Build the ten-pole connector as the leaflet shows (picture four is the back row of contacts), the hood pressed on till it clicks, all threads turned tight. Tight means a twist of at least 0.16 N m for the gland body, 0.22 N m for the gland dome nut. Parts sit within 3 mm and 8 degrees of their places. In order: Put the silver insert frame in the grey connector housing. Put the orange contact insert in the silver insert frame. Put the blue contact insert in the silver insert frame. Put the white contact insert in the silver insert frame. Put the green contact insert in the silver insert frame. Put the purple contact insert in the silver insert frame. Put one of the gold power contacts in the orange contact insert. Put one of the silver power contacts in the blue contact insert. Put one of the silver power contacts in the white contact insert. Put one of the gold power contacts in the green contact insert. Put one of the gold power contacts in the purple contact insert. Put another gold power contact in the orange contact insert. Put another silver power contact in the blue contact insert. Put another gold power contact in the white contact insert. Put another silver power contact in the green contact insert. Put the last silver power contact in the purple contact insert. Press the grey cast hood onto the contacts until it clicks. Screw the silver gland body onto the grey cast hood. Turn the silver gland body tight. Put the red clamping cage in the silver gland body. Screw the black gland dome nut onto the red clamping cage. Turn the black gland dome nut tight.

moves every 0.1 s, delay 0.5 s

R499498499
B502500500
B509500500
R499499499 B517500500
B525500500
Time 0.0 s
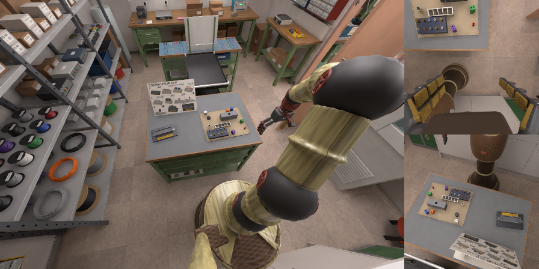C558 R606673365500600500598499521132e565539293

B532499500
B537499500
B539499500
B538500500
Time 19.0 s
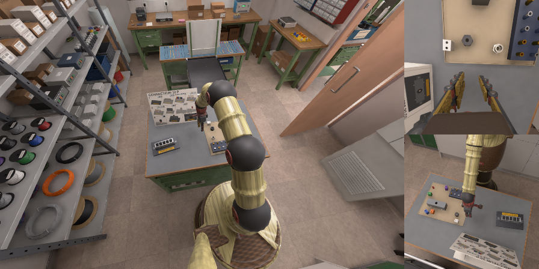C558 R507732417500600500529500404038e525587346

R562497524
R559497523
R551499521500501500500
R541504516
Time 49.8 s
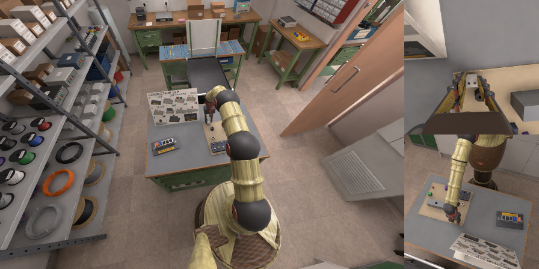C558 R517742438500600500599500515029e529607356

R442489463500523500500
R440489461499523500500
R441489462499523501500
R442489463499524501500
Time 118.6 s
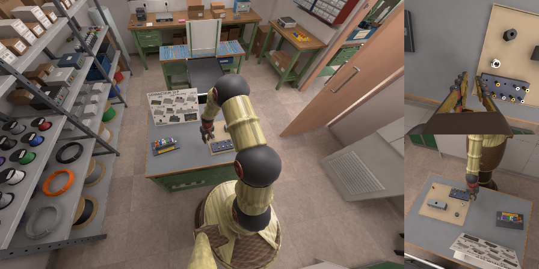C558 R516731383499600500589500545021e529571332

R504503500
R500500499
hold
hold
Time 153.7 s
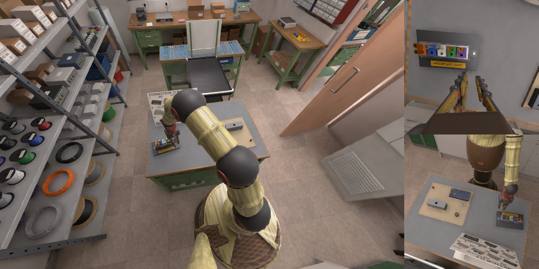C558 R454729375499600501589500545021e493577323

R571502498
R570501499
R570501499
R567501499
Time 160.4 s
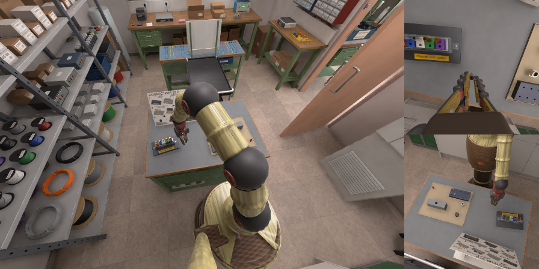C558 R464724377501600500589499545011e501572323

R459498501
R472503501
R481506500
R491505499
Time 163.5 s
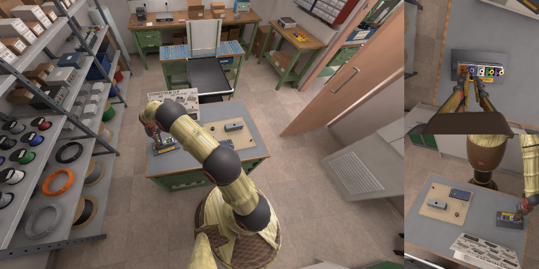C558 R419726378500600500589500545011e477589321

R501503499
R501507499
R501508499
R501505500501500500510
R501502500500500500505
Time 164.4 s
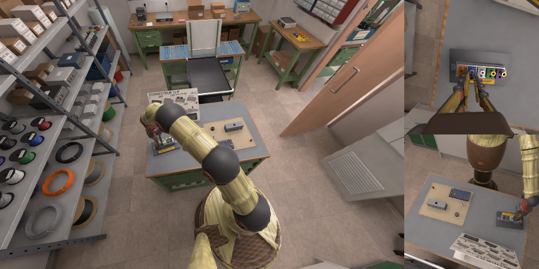C558 R419730378500600500589500545011e476592322

hold
hold
hold
hold
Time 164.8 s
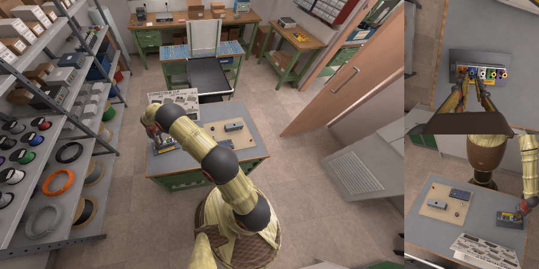C558 R419731379501600500589500545016e475592323

R502492499
R505486499
R516482500
R530484501500500500505
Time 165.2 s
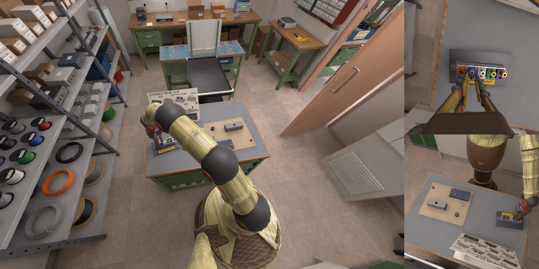C558 R419731379500600500589500545016e475592323

R548490504
R560497505
R568502504500500500500
R568502504
R569502504
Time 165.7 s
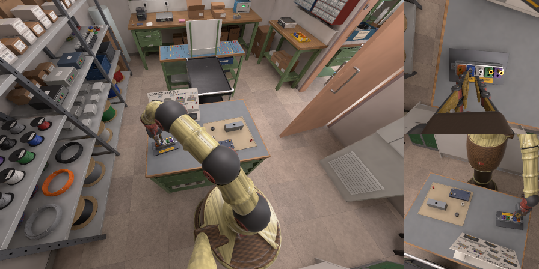C558 R421727378501600500589500545016e478588322

R569502504
R569502504
R569502505
R569502505
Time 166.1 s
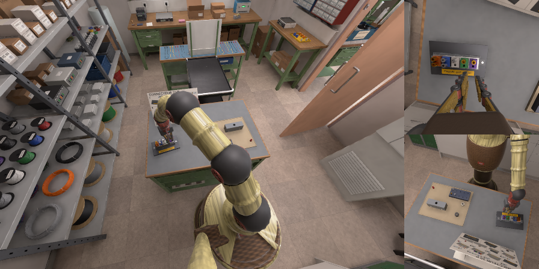C558 R446726380500600500589500545021e492578324

R569502505
R569503504
R569502505
R569502505
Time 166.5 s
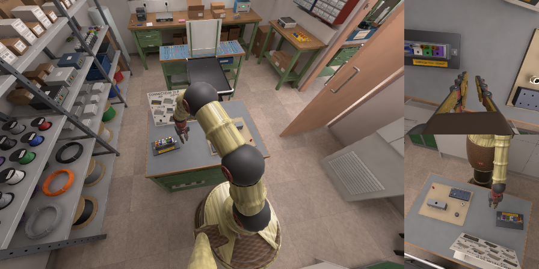C558 R470728382500600500589500545021e503574327

R570502505
R570502505
R569502505
R565503505
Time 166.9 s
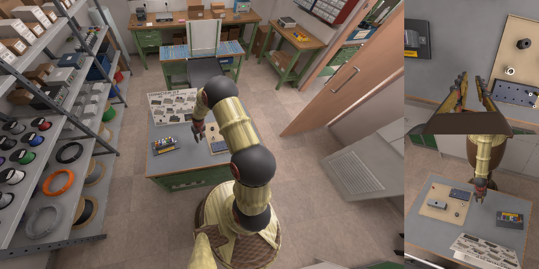C558 R498729384500600500589500545021e517572330

R561503505
R552503504500500499500
R542504503
R529507502
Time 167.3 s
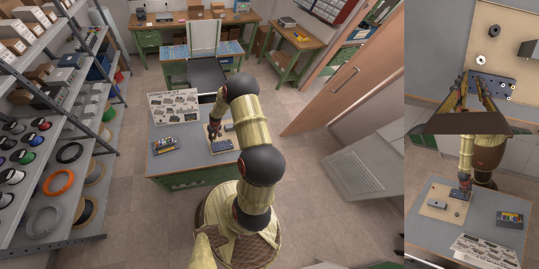C558 R526731386500600500589500545021e533571333

R519509502
R510508501
R503504500
hold
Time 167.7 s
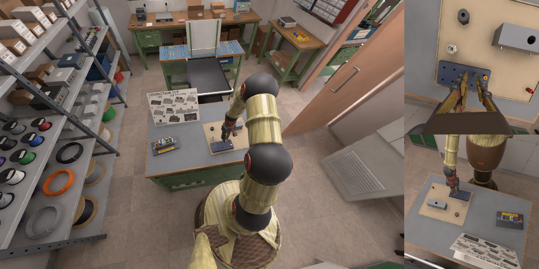C558 R550733387499600500589501545021e547573334

hold
hold
R500498499
hold
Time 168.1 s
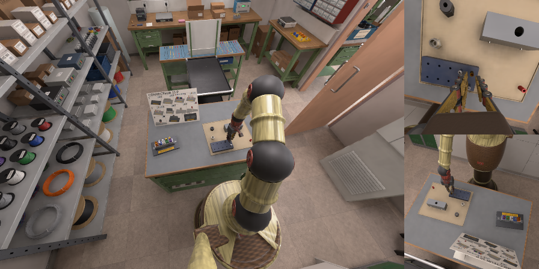C558 R559737388500600500589500545021e553576336

hold
R499499499
R498499499
hold
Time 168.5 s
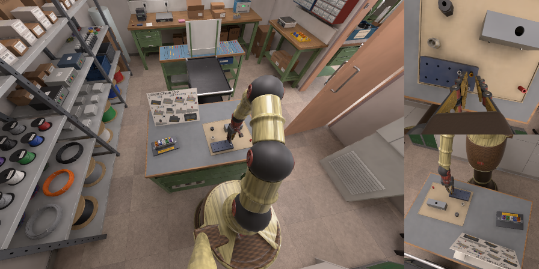C558 R559737388500600500589500545021e553576337

hold
hold
R500498499
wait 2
R500501499
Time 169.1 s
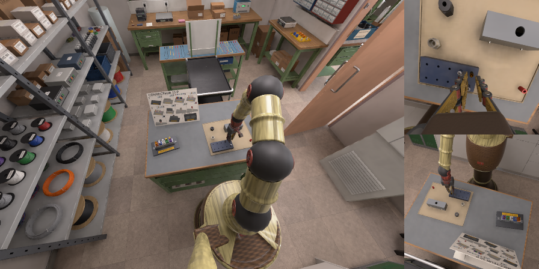C558 R559737388501600500589500545021e553577337

R500504499
R500506498
R500506499500500500487
R500505499
R500505498
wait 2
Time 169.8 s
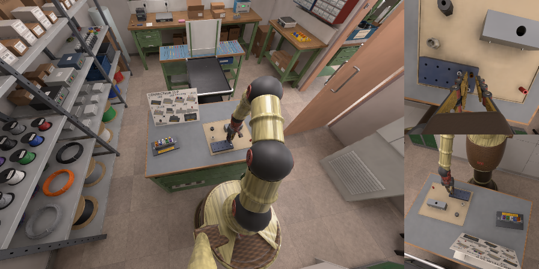C558 R559738388501600500589500545021e553577337

R499499499501500500494
R499499499501500500494
R499499499500500500495
hold
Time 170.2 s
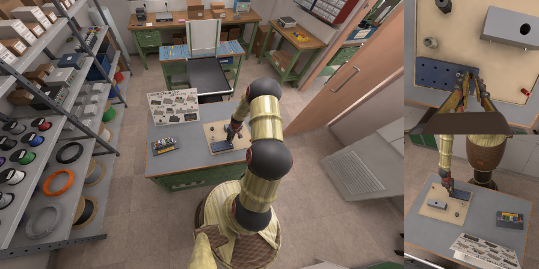C558 R559741388500600500589500545012e553580338

R500499499
hold
hold
hold
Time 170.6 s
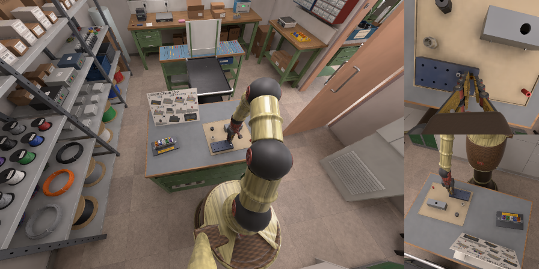C558 R559741388500600500589499545011e553580339

hold
R500492499
R500484499
R498474499
R495470498
R483472498
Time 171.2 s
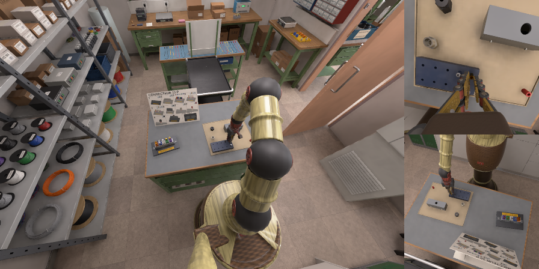C558 R559741388500600500589500545011e553580339

R469479497
R451487497
R438492496
R431495495
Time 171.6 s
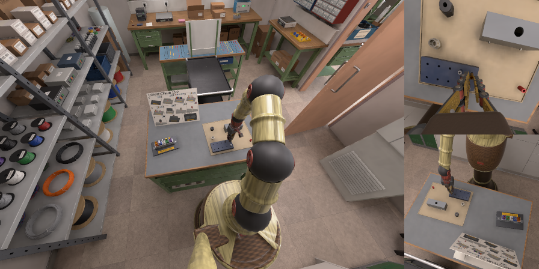C558 R559735388500600500589500545011e553576336

R430494494
R430494493
R430494494
R431495494
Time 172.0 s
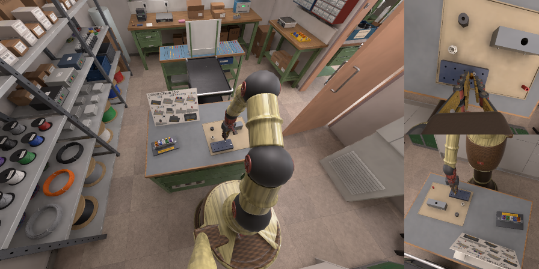C558 R541727387501600500589499545011e541569332

R431495495
R430494495
R430494494
R431494495
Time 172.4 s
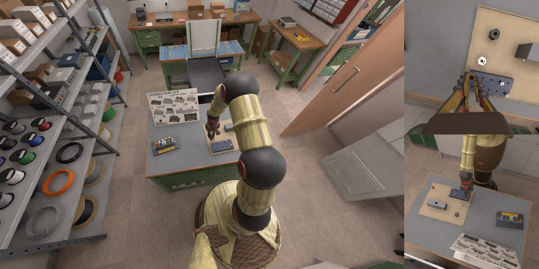C558 R516726386502600500589499545011e529568330

R431495495
R431495495
R431494495
R433494495
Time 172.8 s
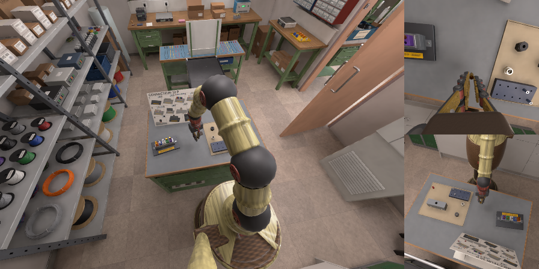C558 R487724384501600500589499545011e514570327

R436494496
R444495496
R454496496
R467498497
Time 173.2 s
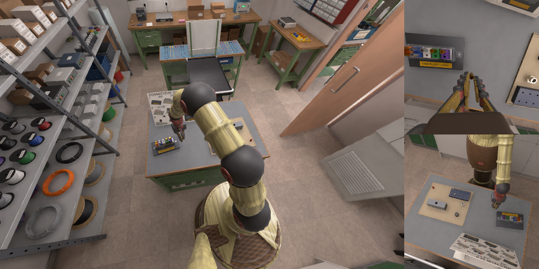C558 R459722382501600500589499545011e499573325

R477501498
R488504499
R495507499
R500507499
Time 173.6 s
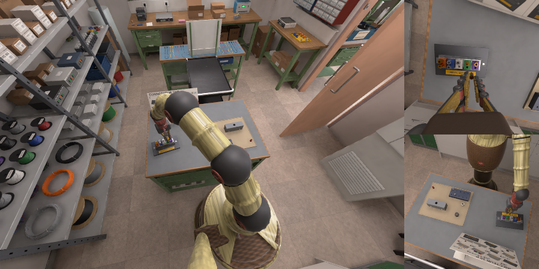C558 R434721381501600500589499545011e487580323

R501503499
hold
R502498499
hold
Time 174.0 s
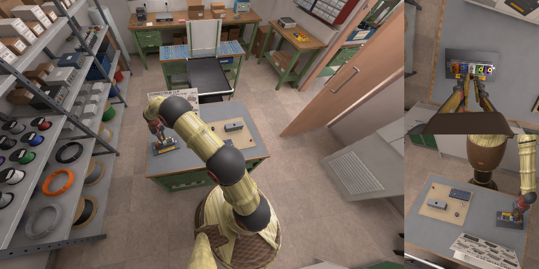C558 R425723381500600500589500545011e481585322

hold
hold
hold
hold
R502497499
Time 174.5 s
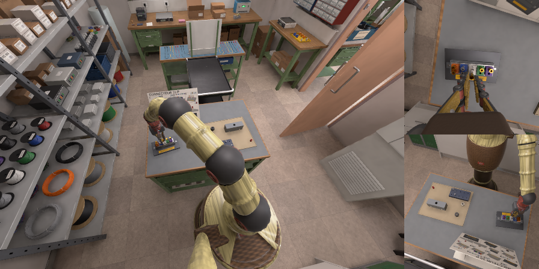C558 R425724381500600500589500545011e480586323

hold
hold
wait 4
R502500499
R502502499
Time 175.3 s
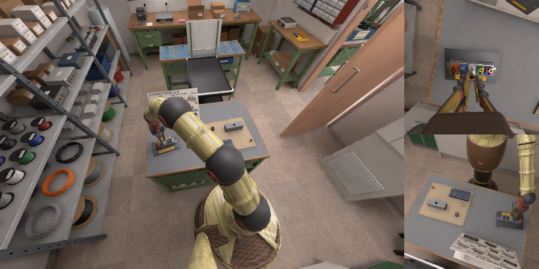C558 R425724381500600500589500545011e480585323

R502503499
R502503499
R502503499
R501503499
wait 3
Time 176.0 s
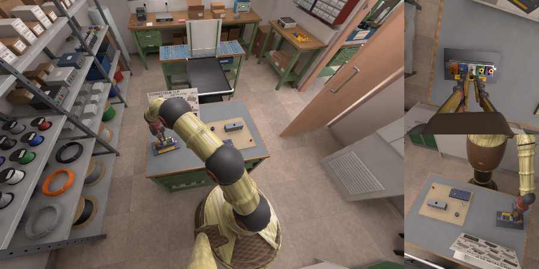C558 R425726381500600500589500545011e480587323

hold
R502502499
R502507499
R502509499
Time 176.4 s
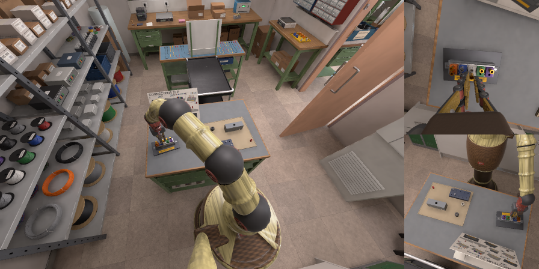C558 R426727381500600500589500545011e480587323

R501506499501500500510
R501502499501500500505
hold
hold
hold
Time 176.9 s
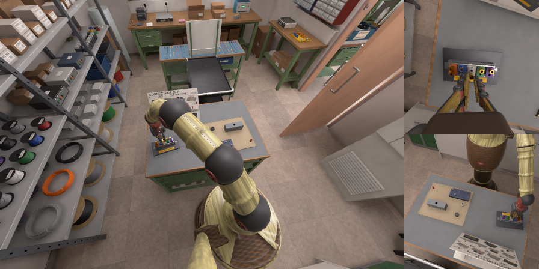C558 R426729381500600500589500545011e479589324

hold
R502497499
hold
Re495505506
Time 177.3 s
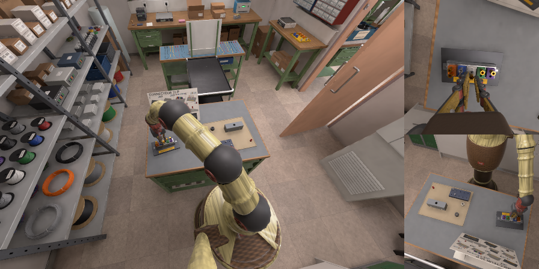C558 R425731381500600500589500545016e479590324

hold
hold
hold
hold
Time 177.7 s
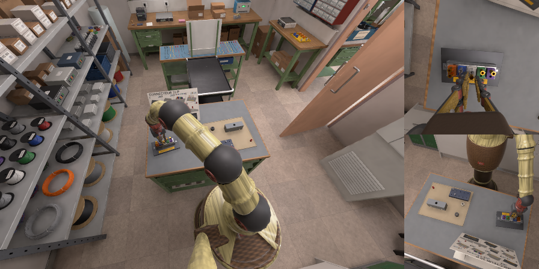C558 R426731381500600500589500545016e479590324

R501493499
R503489499
R509487500
R520490500500500500505
R538494501
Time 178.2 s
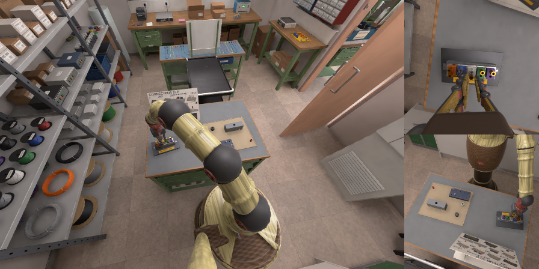C558 R426731381500600500589500545016e479589324

R554498502
R565499503
R569499503
R571500502
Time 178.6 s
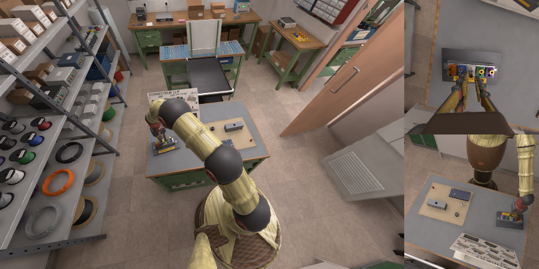C558 R427728381500600500589500545016e480587324

R572500502
R572500503
R572500504
R572501503
